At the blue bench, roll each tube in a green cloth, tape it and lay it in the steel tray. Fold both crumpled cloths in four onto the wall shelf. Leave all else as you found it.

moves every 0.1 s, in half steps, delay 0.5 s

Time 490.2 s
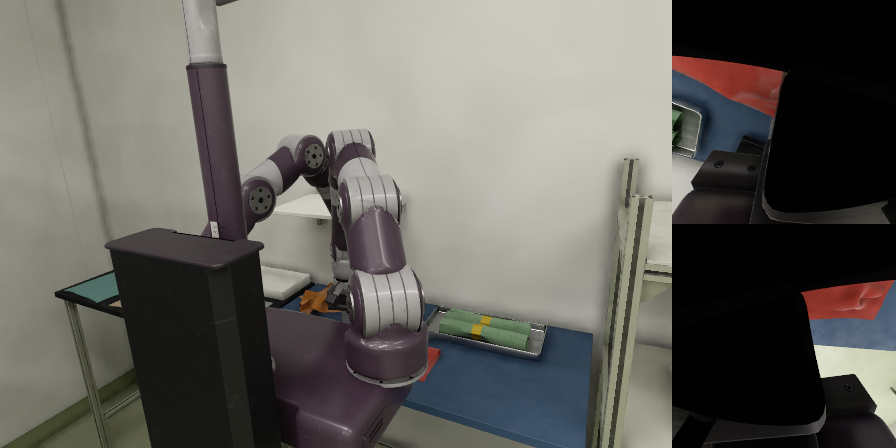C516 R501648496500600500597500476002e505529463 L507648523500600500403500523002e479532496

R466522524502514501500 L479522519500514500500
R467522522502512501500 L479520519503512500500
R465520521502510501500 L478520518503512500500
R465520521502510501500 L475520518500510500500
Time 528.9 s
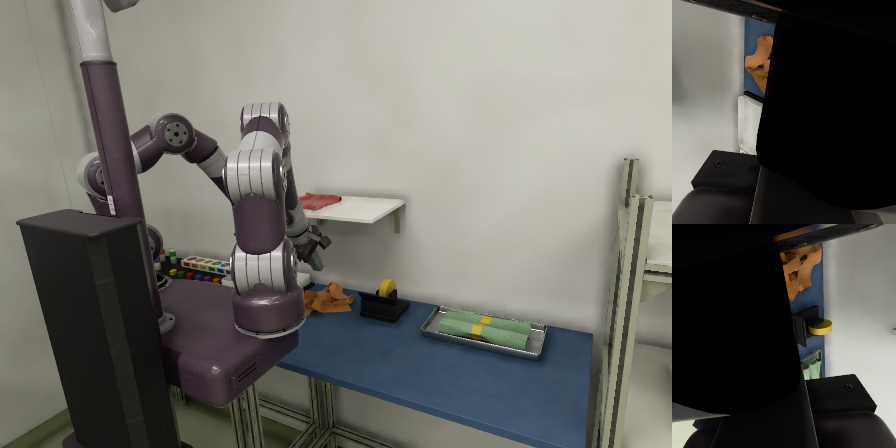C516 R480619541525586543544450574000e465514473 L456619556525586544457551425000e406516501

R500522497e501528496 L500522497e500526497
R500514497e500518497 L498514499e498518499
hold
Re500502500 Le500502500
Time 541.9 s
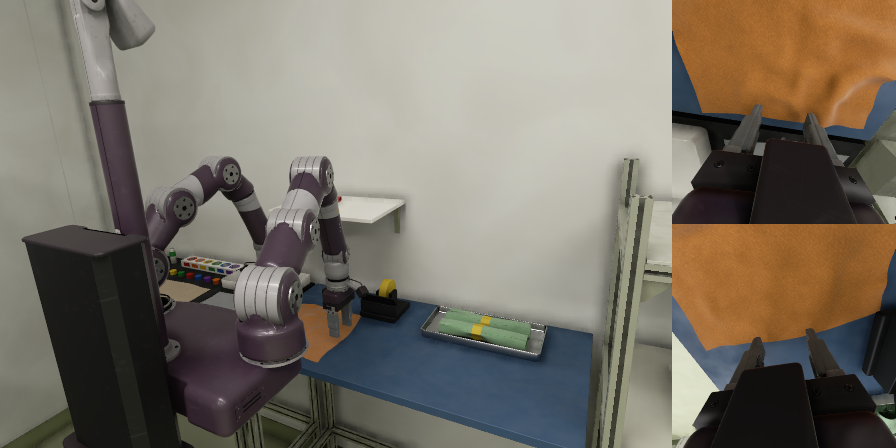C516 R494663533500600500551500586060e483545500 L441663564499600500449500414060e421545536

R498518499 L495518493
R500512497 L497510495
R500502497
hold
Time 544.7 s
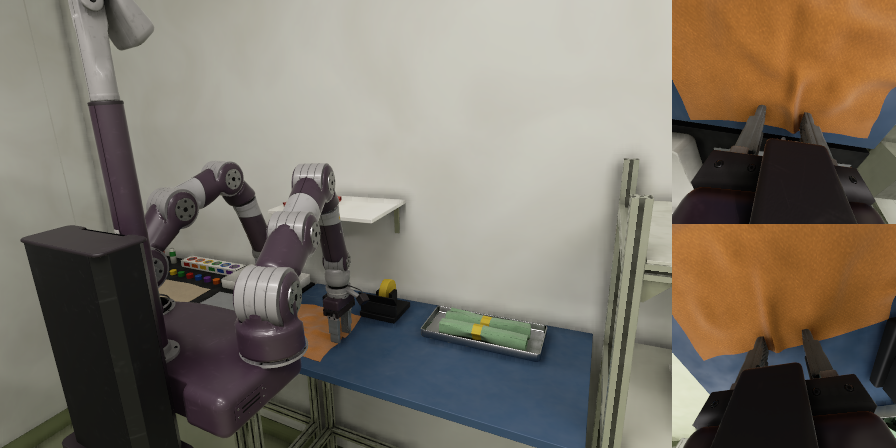C516 R493669533500600500551500586043e484549502 L440668563499600500449500414043e422548537

R498506496499500502492 L500504497500500500492
hold
hold
hold
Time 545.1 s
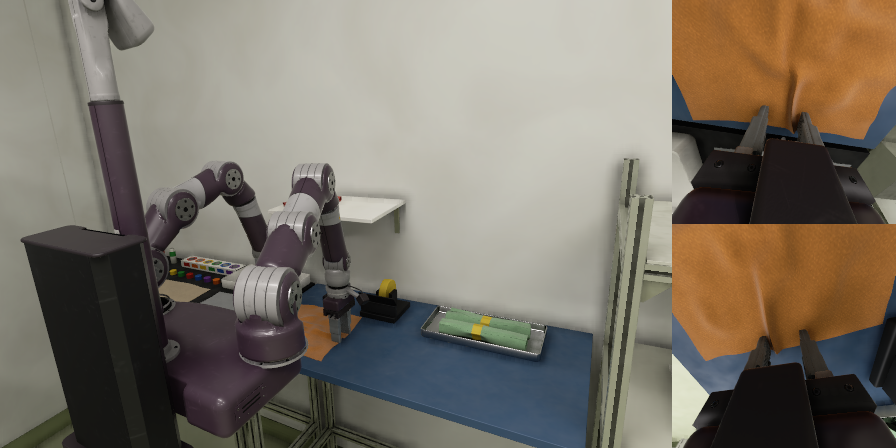C516 R494669533500600500551500586034e484549502 L440668563499600500449500414035e422548537

R498506496500500500492 L500504497497500500492
hold
R498504496 L497506497500500500500
hold
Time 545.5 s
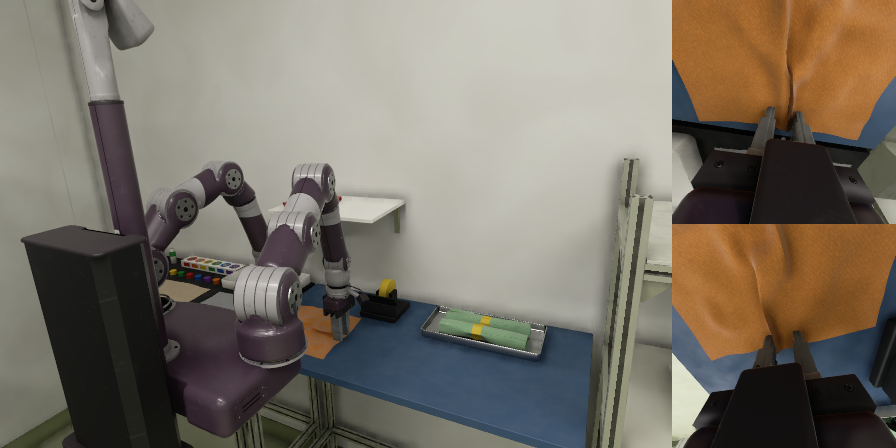C516 R494669533500600499551501586027e484549502 L440668563499600501449500414027e422548537

R500506497499500502493 L498504496500500500493
hold
hold
hold
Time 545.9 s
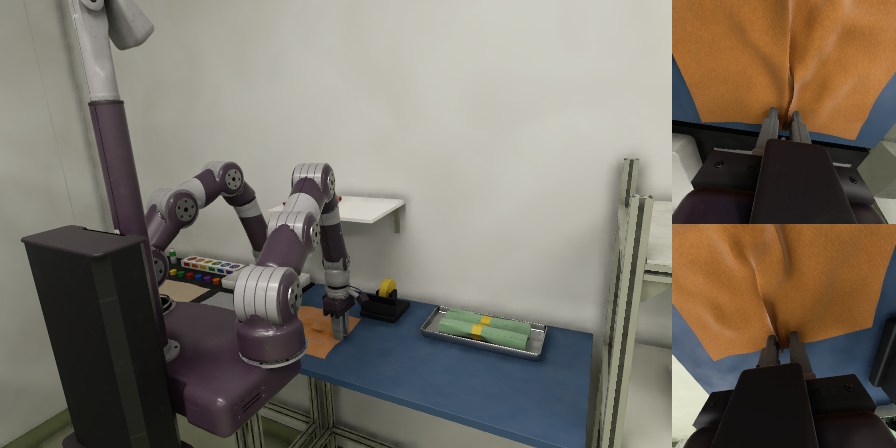C516 R493669533500600500551500586019e484549502 L440668563499600500449499414019e422548537

R500504497498500499494 L497504497499500502494
R500504497498500499494 L497506497499500502494
R498506496500500500500
hold
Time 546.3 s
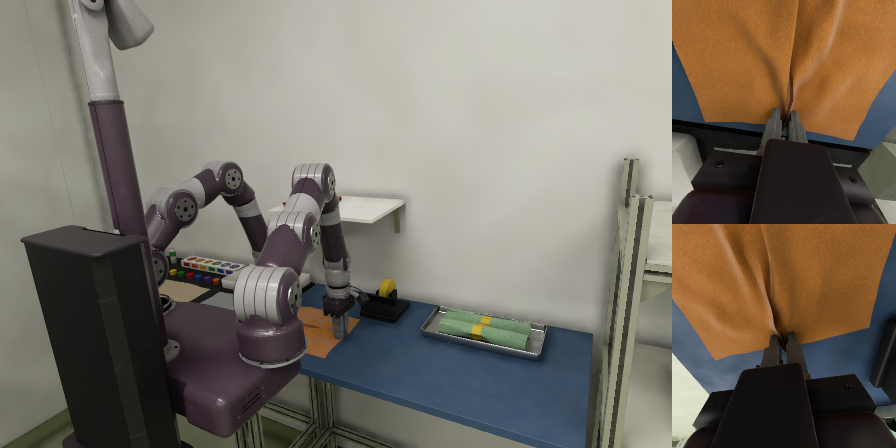C516 R493669533499600500551501586012e484549502 L440668563500600500449500414012e422548537

L498504496
hold
hold
hold
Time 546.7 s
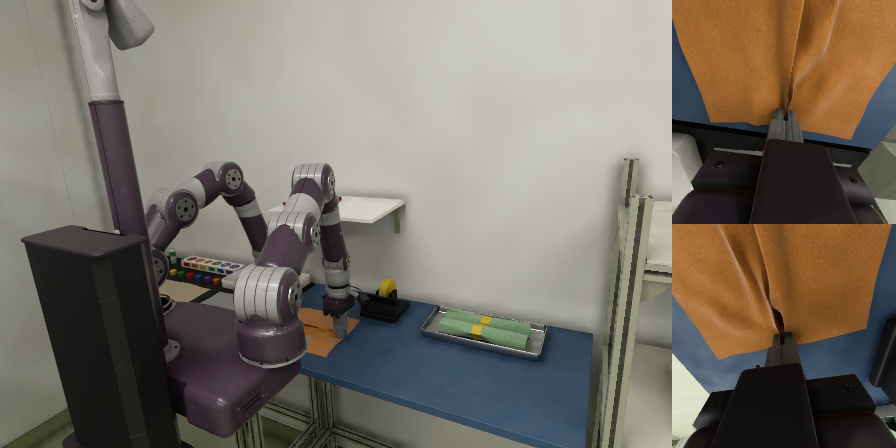C516 R494669533500600499551501586004e484549502 L440668563500600500449500414004e422548537

R498504496
hold
hold
R498506496 L498506499
hold
L498504496
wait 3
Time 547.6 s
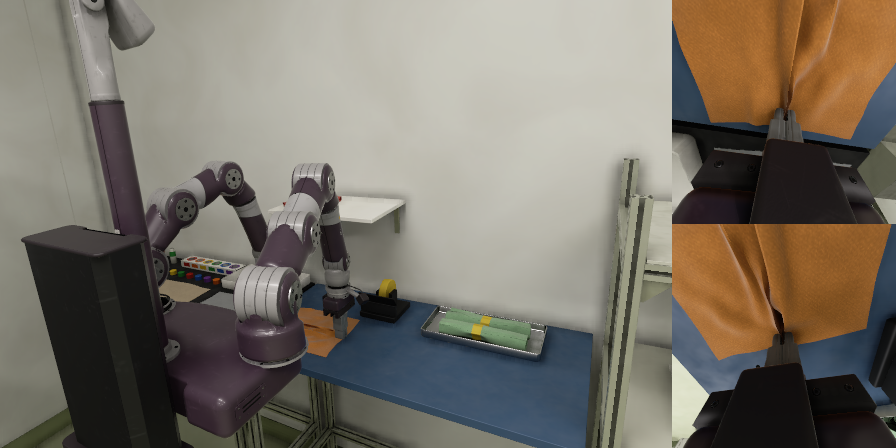C516 R493669533500600500551500586004e484549502 L440668563499600500449500414004e422548537

hold
hold
R498504496 L498506499
hold
R500506497
L497504497
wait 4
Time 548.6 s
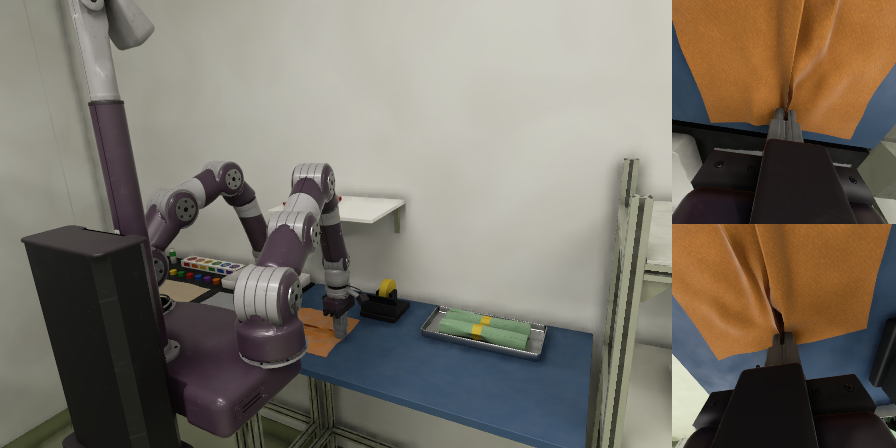C516 R493669533500600500551500586004e484549502 L440668563499600500449500414004e422548537

L500506497
hold
R500504497
L500504497
R500506497
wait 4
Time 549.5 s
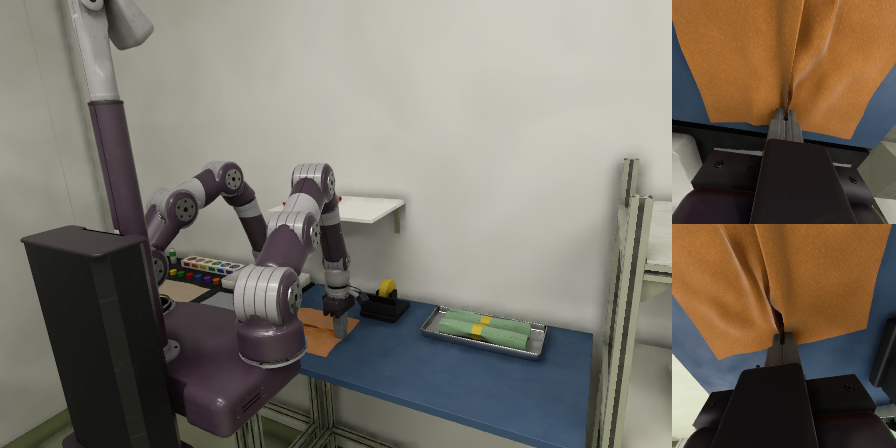C516 R493669533500600500551501586004e484549502 L440668563499600500449500414004e422548537

R498504496
hold
R500506497
hold
hold
hold
L498506499
hold
R500504497 L500504497
hold
R500506497
hold
hold
hold
hold
R500504497
L498506499
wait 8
L500506497500500500496
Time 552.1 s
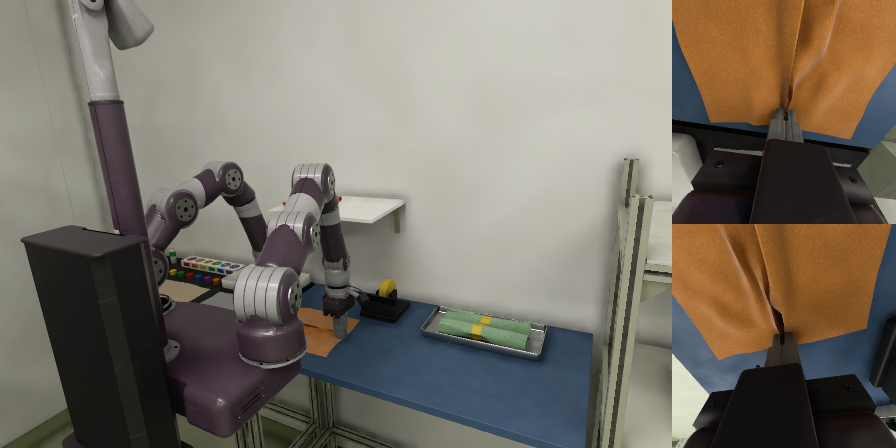C516 R493669533500600500551501586004e484549502 L440668563499600500449500414004e422549537

L500504497500500500497
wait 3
L497502497
hold
hold
L500504497
hold
R500502497
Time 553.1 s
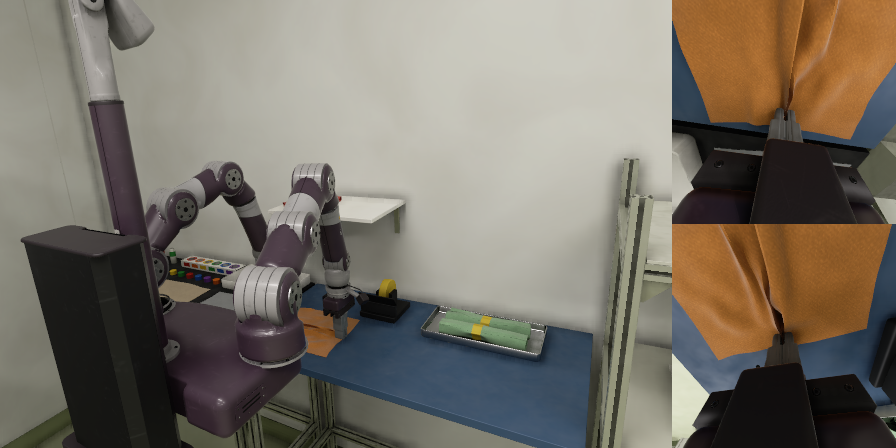C516 R493669533500600499551501586004e484549502 L440668563499600500449500414003e422548537

L500502497
R500504497
hold
L500504497
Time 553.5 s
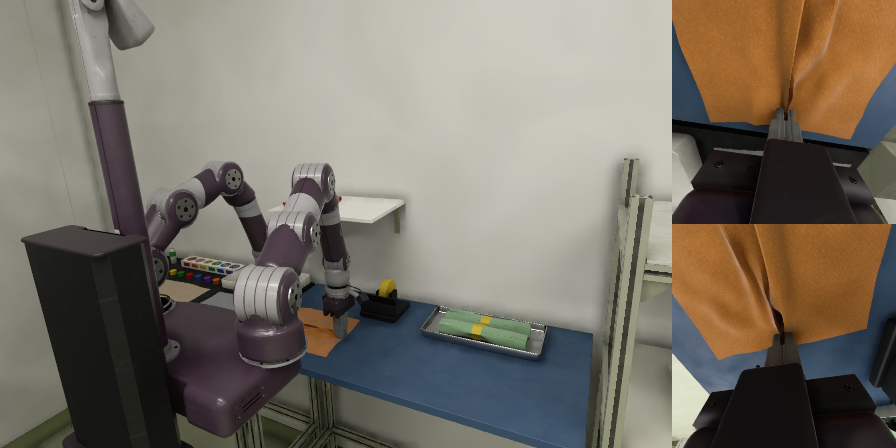C516 R493669533500600500551501586004e484549502 L440668563499600500449500414003e422548537

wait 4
L498502499
hold
hold
L500504497
hold
hold
L500502497
hold
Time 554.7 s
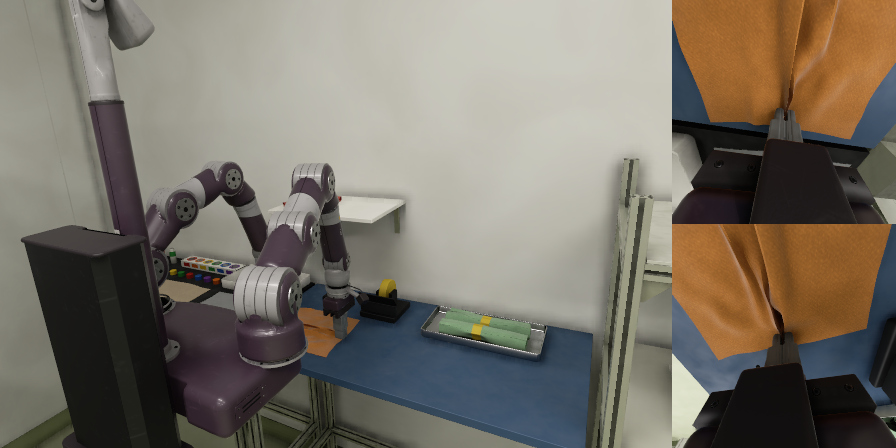C516 R493669533500600500551501586004e484549502 L440668563499600500449500414003e422548537

hold
L500504497
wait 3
L498502499
hold
L500504497
hold
hold
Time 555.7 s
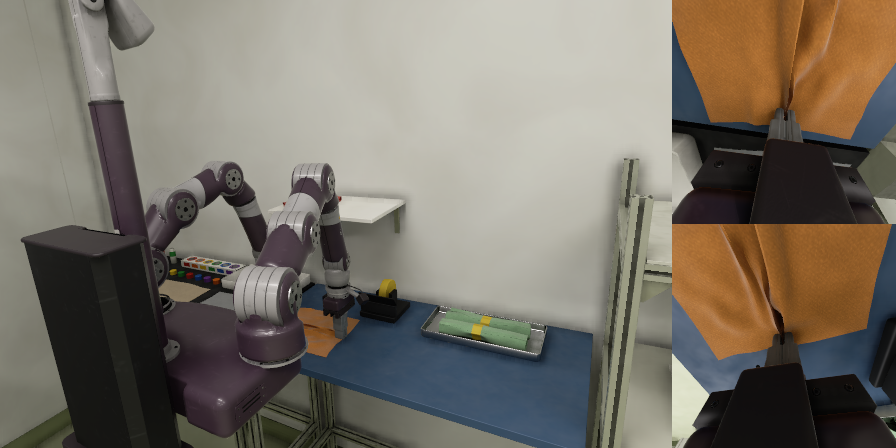C516 R493669533500600500551501586004e484549502 L440668563499600500449500414003e422548537

L500502497
hold
hold
R500502497 L498504499
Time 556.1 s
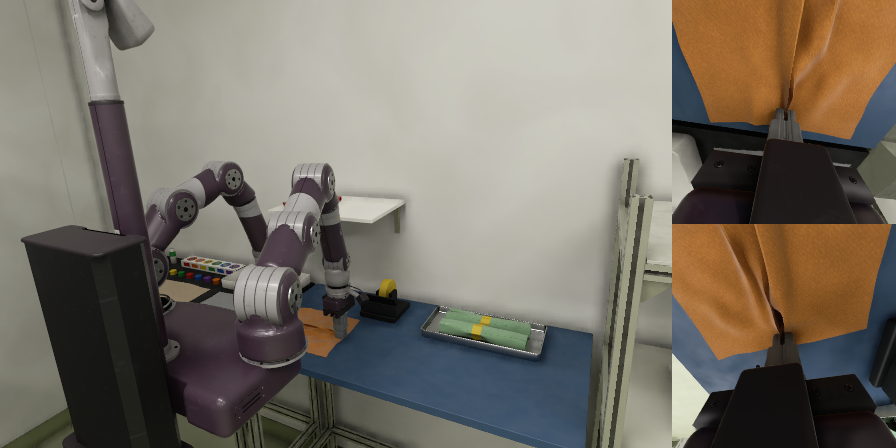C516 R493669533500600499551501586004e484549502 L440668563499600500449500414003e422548537

hold
R500504497
L500502497
hold
hold
L498504499
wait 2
L500502497
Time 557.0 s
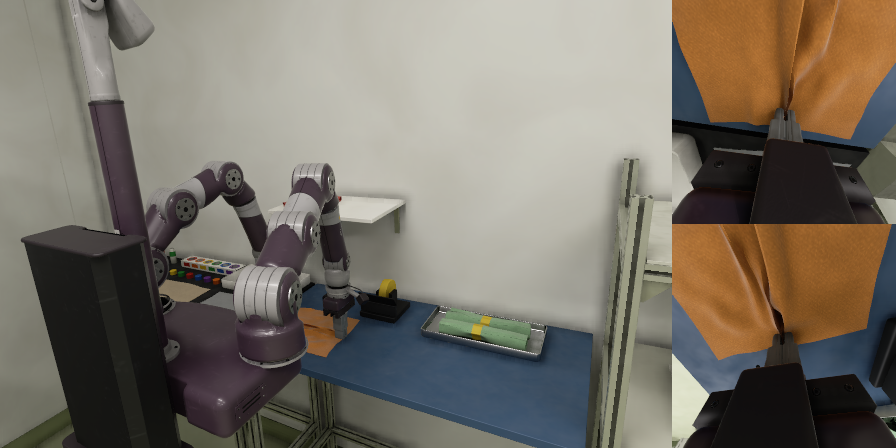C516 R493669533500600500551501586004e484549502 L440668563499600500449500414003e422548537

hold
hold
L498504499
hold
hold
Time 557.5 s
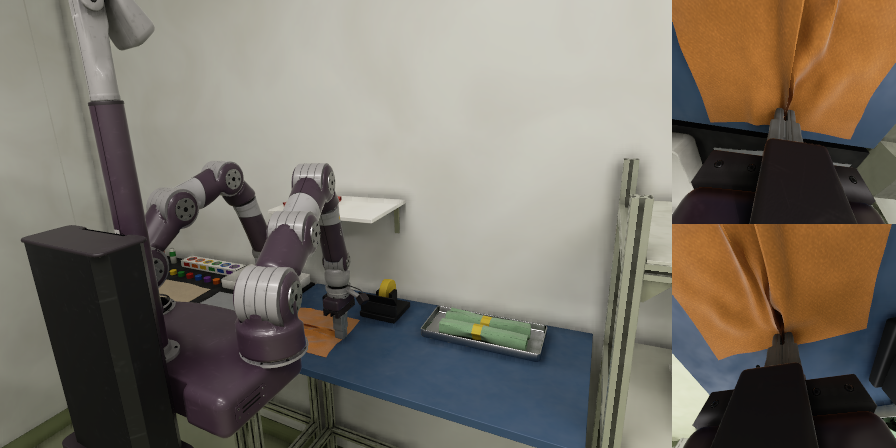C516 R493669533500600500551501586004e484549502 L440668563499600500449500414003e422548537

hold
R498494496 L500494497
R498484496 L500484497
R499468494 L498470496500498500500
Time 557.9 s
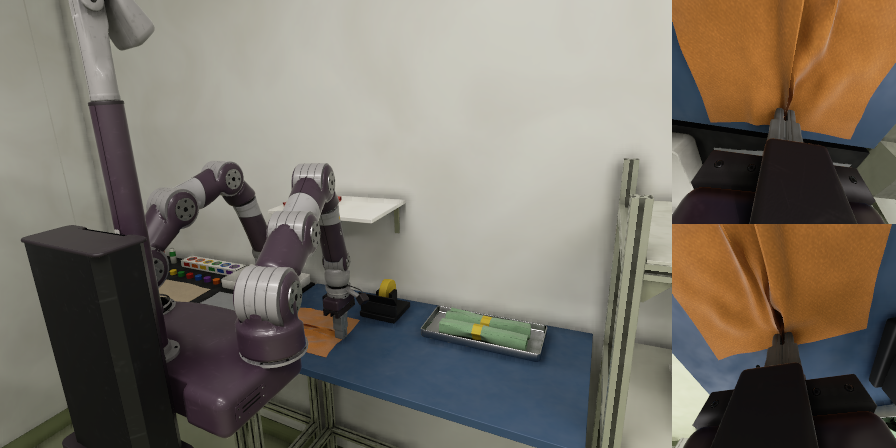C516 R493669533500600500551501586004e484549502 L440668563499600500449500414003e422548537

R499456492500498500500 L498458493
R498454490 L499454492500498500500
R498454490500498500500 L499454492
R499454489 L500452490
R498452486 L500452487498500499500
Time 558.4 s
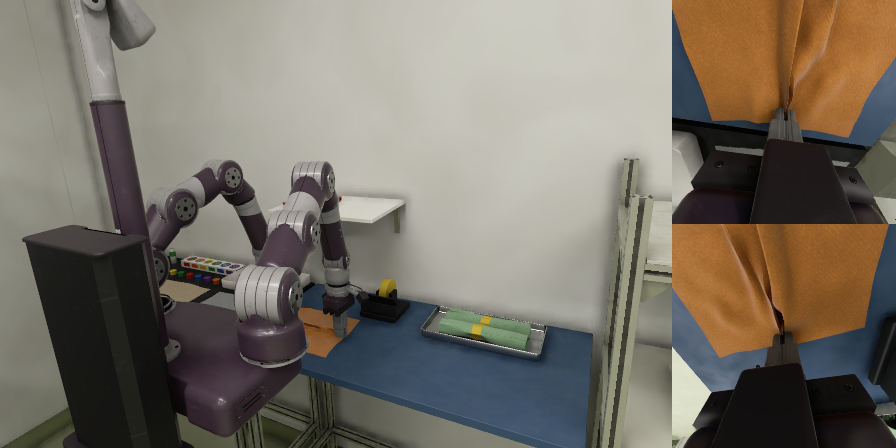C516 R493665533500600499551501586004e484546501 L440665563499600500450499414003e421546536

R498448478 L499448479497500500500
R498442470497502500500 L498444470
R499444460495502503500 L499444463496500502500
R500450456495502503500 L500448459495502503500
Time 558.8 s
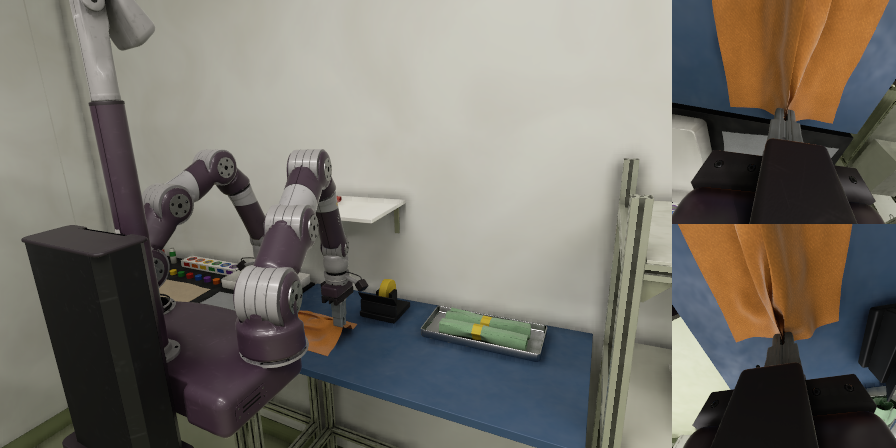C516 R493657531500600500549500587004e483540497 L440657561499600500451500413003e419540533

R499462453495502503500 L501460457493502505500
R499474448493502502500 L502474453492502504500
R500484443492502504500 L501484447493502502500
R500488439492502504500 L501490442493502502500
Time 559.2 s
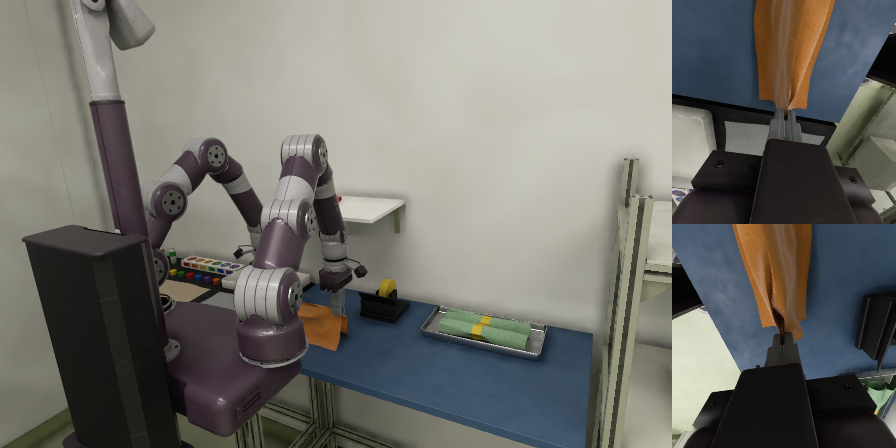C516 R493645526500600499550501587004e481531490 L440645557499600499451499413003e416532526

R500492433495502503500 L502492437493504502500
R499494428493504502500 L503494433492504504500
R498494426492504504500 L500494430492502504500
R495496427492502504500 L497496431492502504500
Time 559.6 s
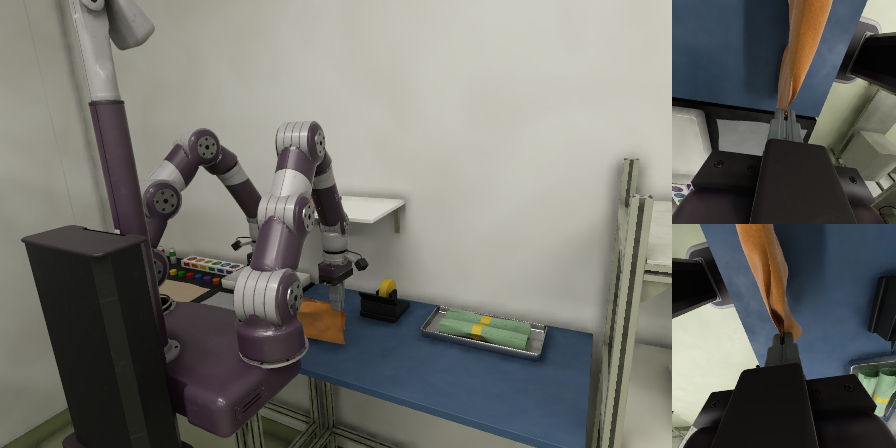C516 R493638516497600495551506586004e480524481 L440638547497600495449494414003e414526519

R489500427492502504500 L494502431492504504500
R486504425492502504500 L490504430492504504500
R483510425492502504500e502496481 L485510429492502504500
R482514429492502504500 L484514431492500504500
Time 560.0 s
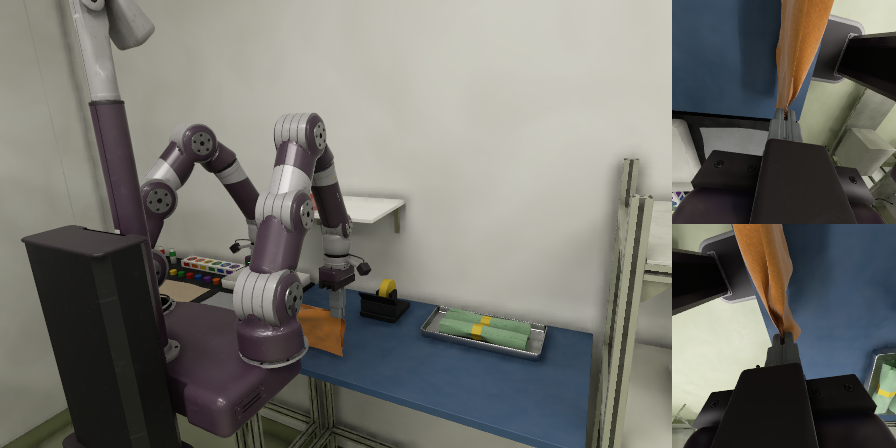C516 R493637502494599491553511584004e481520475 L441637534494599491448489415003e414523513

R487516446493502502500 L489518447492500504500
R492520465 L494520467
R497532482497500500500 L495532481
R498538490 L496538492
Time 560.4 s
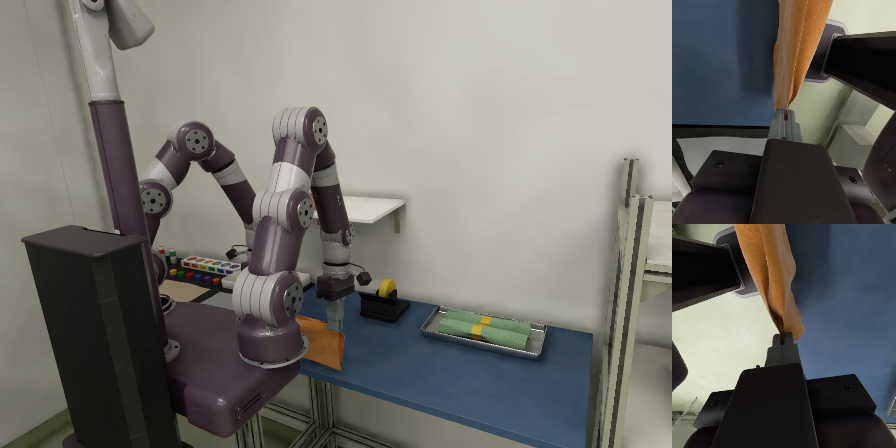C516 R491637486491599486554517583004e482517469 L439637519491599486446484417003e415521507

R498536496 L498536496
R500528497 L497528497
R498514499 L497516497
hold
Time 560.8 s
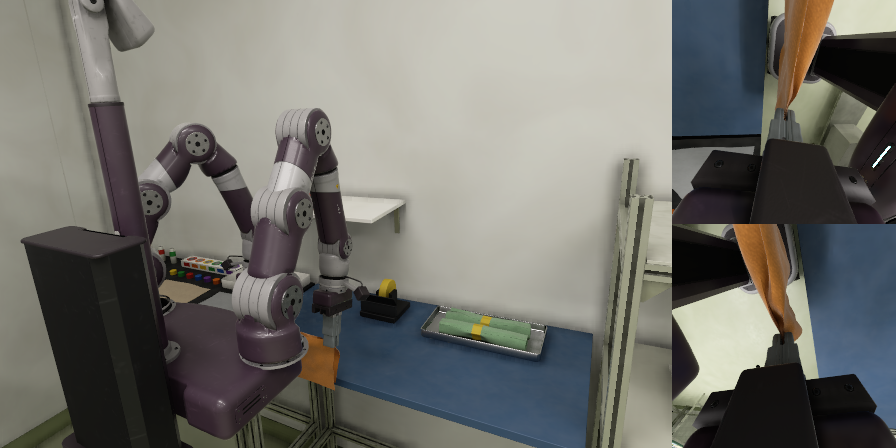C516 R488641476489598483554520582004e484518468 L438641510489598482447479418003e417522504

hold
hold
hold
hold
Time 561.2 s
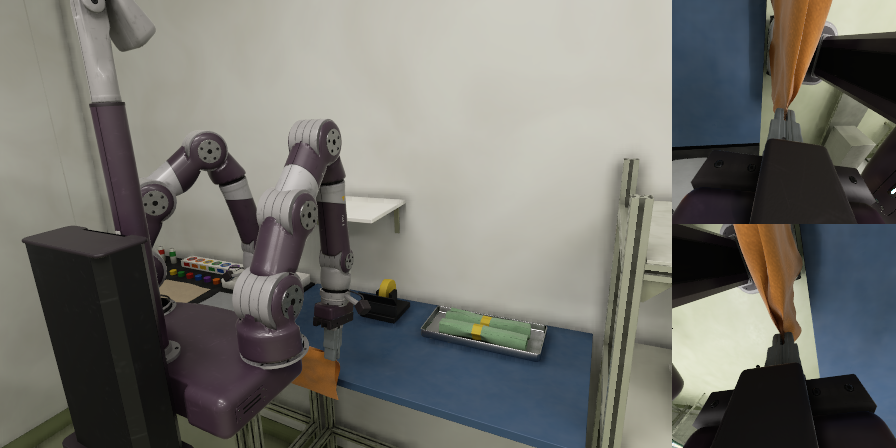C516 R489649475489598482554521581004e488523475 L437649509489598482447479418003e422527506

hold
R498500499
hold
hold
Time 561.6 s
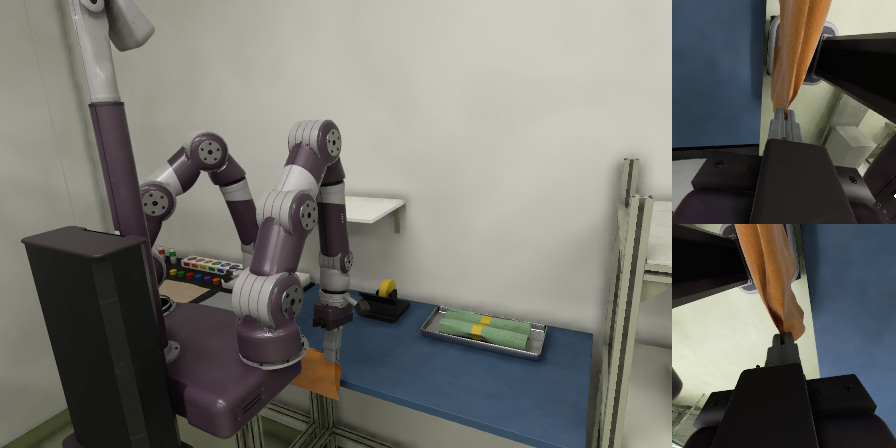C516 R488649475489598482554521581004e488524475 L437649509489598482447479418003e422527507

hold
R498498499
hold
hold
